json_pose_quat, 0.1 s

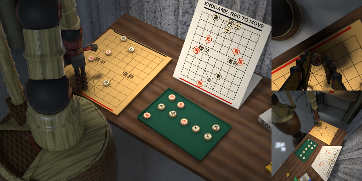R 264 401 60, 0 0 -100, 11 99 0, 27. Base. Camera -164 -852 1449, 32 58 -75, 86 -51 -3
{"arm": {"position": [0.264, 0.401, 0.060], "rotation": [0.000, 0.054, 0.999, 0.002], "gripper": 0.027}, "base": [0.000, 0.000, 0.000]}

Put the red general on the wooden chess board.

{"arm": {"position": [0.264, 0.401, 0.053], "rotation": [0.001, 0.055, 0.999, 0.001], "gripper": 0.000}}
